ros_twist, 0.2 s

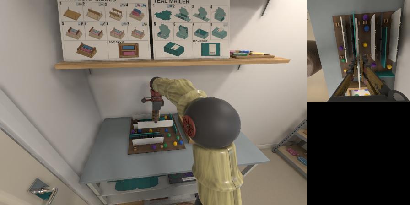R 591 -26 177, 0 2 -100, 97 -23 -1, 8. Base. Camera 61 164 706, 79 -26 -56, -31 -95 0

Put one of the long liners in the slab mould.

twist: {linear: {x: -0.082, y: -0.246, z: -0.008}, angular: {x: -0.01, y: 0.00, z: -0.11}}
gripper: {position: 0.000}
cmd_vel: {linear: {x: 0.000, y: 0.000}, angular: {z: 0.00}}
